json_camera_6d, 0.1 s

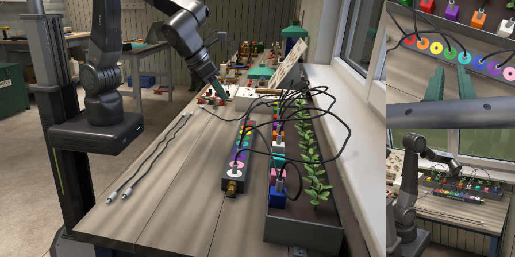R 87 -99 845, 56 72 41, 16 39 -91, 19. Base. Camera 1278, -1 -92 -39
{"arm": {"position": [0.087, -0.099, 0.845], "rotation": [0.813, -0.573, -0.101, 0.161, 0.389, -0.907], "gripper": 0.019}, "base": [0.000, 0.000, 0.000]}

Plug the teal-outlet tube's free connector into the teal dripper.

{"arm": {"position": [0.088, -0.129, 0.870], "rotation": [0.882, -0.448, -0.144, 0.048, 0.389, -0.920], "gripper": 0.019}, "base": [0.000, 0.000, 0.000]}
